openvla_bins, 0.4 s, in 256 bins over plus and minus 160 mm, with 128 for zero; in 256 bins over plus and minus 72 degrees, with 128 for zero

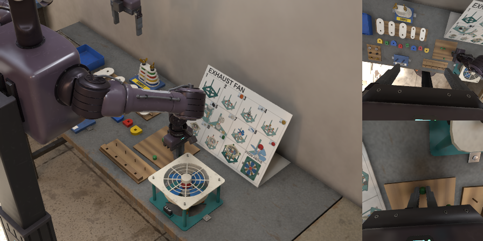R -10 136 2033, 1 76 65, -73 45 -51, 15. L -194 -343 1912, 1 76 65, 73 44 -52, 110. Base. Camera 1452, -1 -76 -65

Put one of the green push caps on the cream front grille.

128 123 124 128 128 128 1 128 128 128 128 128 128 255 128 128 128
